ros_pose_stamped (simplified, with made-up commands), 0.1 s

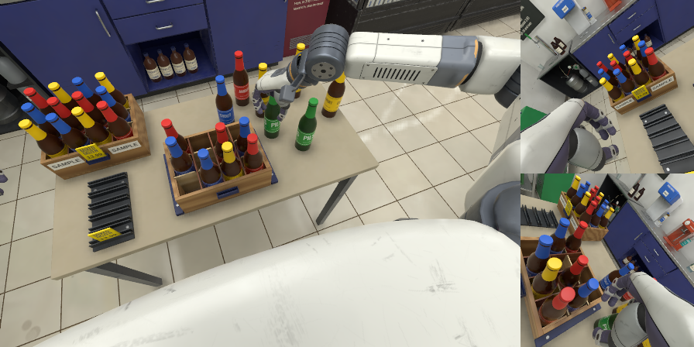R 521 -204 278, 0 -1 -100, 82 57 -1, 41, tips 14 19 124, 24 75 125, 6 75 125, -10 41 66, -22 39 59. L 501 399 313, 0 0 -100, -98 -18 0, 13, tips 15 -33 125, 24 -61 126, 7 -61 126, -10 -40 66, -21 -39 59. Base. Head -20 61. Camera 111 -23 745, 46 -17 -87, -35 -94 0
right_pose: {position: {x: 0.5213, y: -0.2044, z: 0.2781}, orientation: {x: 0.463, y: 0.886, z: -0.006, w: 0.003}}
right_gripper: {position: 0.0409}
right_thumb: {thumb_x: 0.0145, thumb_y: 0.0190, thumb_z: 0.1242}
right_index: {index_x: 0.0236, index_y: 0.0749, index_z: 0.1253}
right_middle: {middle_x: 0.0064, middle_y: 0.0749, middle_z: 0.1252}
right_ring: {ring_x: -0.0098, ring_y: 0.0408, ring_z: 0.0655}
right_little: {little_x: -0.0217, little_y: 0.0394, little_z: 0.0590}
left_pose: {position: {x: 0.5007, y: 0.3994, z: 0.3131}, orientation: {x: 0.767, y: -0.642, z: 0.000, w: 0.000}}
left_gripper: {position: 0.0133}
left_thumb: {thumb_x: 0.0146, thumb_y: -0.0328, thumb_z: 0.1248}
left_index: {index_x: 0.0235, index_y: -0.0607, index_z: 0.1257}
left_middle: {middle_x: 0.0066, middle_y: -0.0613, middle_z: 0.1255}
left_ring: {ring_x: -0.0099, ring_y: -0.0401, ring_z: 0.0660}
left_little: {little_x: -0.0214, little_y: -0.0394, little_z: 0.0595}
base: {forward: 0.0000, left: 0.0000, turn_left: 0.000}
head: {pan: -0.355, tilt: 1.057}

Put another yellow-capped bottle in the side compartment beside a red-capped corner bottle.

right_pose: {position: {x: 0.5459, y: -0.2561, z: 0.2761}, orientation: {x: 0.493, y: 0.870, z: -0.006, w: 0.003}}
right_gripper: {position: 0.0411}
right_thumb: {thumb_x: 0.0145, thumb_y: 0.0188, thumb_z: 0.1242}
right_index: {index_x: 0.0236, index_y: 0.0750, index_z: 0.1252}
right_middle: {middle_x: 0.0064, middle_y: 0.0750, middle_z: 0.1251}
right_ring: {ring_x: -0.0098, ring_y: 0.0400, ring_z: 0.0657}
right_little: {little_x: -0.0217, little_y: 0.0395, little_z: 0.0589}
left_pose: {position: {x: 0.5009, y: 0.3994, z: 0.3131}, orientation: {x: 0.767, y: -0.642, z: 0.000, w: 0.000}}
left_thumb: {thumb_x: 0.0148, thumb_y: -0.0335, thumb_z: 0.1248}
left_index: {index_x: 0.0232, index_y: -0.0599, index_z: 0.1257}
left_middle: {middle_x: 0.0066, middle_y: -0.0608, middle_z: 0.1255}
left_little: {little_x: -0.0210, little_y: -0.0395, little_z: 0.0593}
base: {forward: -0.0002, left: 0.0000, turn_left: 0.000}
